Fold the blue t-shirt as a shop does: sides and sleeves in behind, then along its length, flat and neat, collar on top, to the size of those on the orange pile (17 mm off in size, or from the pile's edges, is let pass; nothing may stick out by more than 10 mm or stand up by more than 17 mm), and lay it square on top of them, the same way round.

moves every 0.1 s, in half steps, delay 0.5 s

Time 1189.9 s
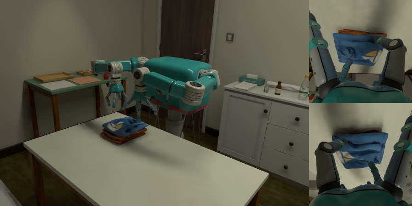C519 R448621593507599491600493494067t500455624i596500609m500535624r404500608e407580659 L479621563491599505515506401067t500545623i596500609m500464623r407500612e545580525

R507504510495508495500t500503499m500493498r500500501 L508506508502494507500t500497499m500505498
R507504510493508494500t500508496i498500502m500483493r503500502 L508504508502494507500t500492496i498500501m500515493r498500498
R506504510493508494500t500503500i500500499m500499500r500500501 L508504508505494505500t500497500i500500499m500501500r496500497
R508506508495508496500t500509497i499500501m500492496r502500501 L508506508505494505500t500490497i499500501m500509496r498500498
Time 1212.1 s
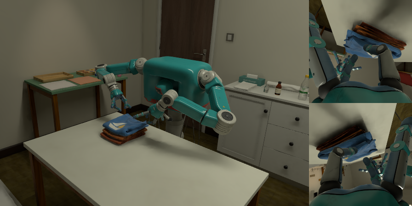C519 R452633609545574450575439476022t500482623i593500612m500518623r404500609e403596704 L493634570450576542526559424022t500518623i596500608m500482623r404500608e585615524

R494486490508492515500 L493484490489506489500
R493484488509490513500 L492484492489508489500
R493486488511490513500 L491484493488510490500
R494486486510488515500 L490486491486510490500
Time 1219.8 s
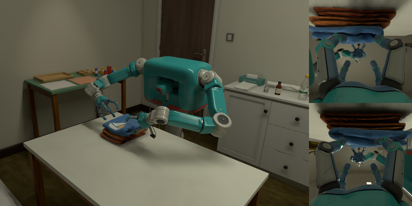C519 R438634591566548442572438530080t500453623i547500623m500547623r454500623e408615694 L475634554434548558478562425080t500547623i547500623m500454623r454500623e581621527

hold
R503494503 L499494502
R505492504 L499492502
R507490504501500502500 L501490504499500498500
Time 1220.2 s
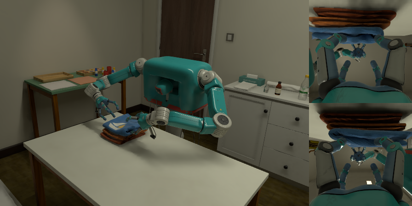C519 R438634591566547441572437531080t500453623i547500623m500547623r454500623e409616694 L475635554434548559478562425080t500547623i547500623m500454623r454500623e581621528

R510486503 L500488506
R513484504e493486502 L498486508
R515484504501500502500 L497484510
R517484505 L495486511499500498500
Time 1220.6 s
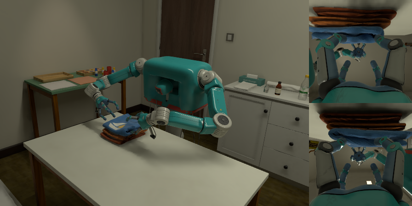C519 R438634591566547442572437531080t500453623i547500623m500547623r454500623e408616695 L475634554434547558478562425080t500547623i547500623m500454623r454500623e581621528

R520486503501500502500 L495488511
R522492504 L492490512498500499500
R524494503501500502500 L490492514498500499500
R531496502 L489496518499500498500
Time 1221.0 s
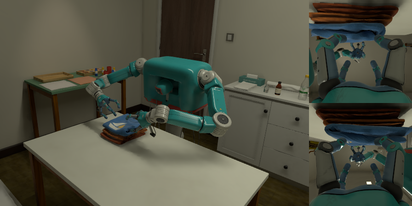C519 R440632591566548442572438530080t500453623i547500623m500547623r454500623e407614695 L474632555434548558479562425080t500547623i547500623m500454623r454500623e581620527

R535496500501500502500 L486498519499500498500
R535498500 L484498519497500497500
R534498497502500501500 L484496519
R528498497502500501500 L487498517
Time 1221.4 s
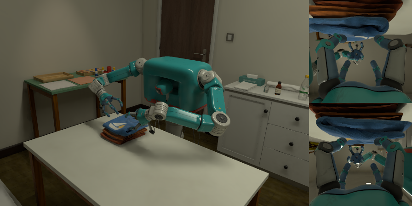C519 R444630592565550442574439529080t500453623i547500623m500547623r454500623e407612695 L473630557435550558479561424080t500547623i547500623m500454623r454500623e579618526

R520500495501500502500 L490500512498500499500
R514506496 L492504508
R509512496 L494510507
R504516499 L496516505
